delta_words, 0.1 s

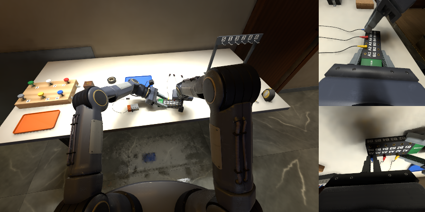R 132 596 567, 6 87 50, -99 0 12, 7. L 38 615 560, 86 50 -10, -12 0 -99, 55. Camera 632, 0 76 65, 100 0 0

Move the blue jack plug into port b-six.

R up 2 away 1 tipaway 0 close 7 L left 1 down 12 tipleft 1 close 10
